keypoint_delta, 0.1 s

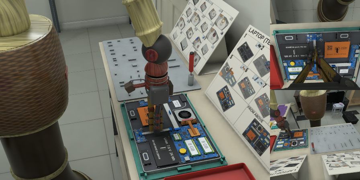R 39 645 733, -1 100 0, -20 0 98, 1. Camera 1539, -3 56 83, 100 5 0

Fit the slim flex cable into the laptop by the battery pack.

R500506500499500505501500496
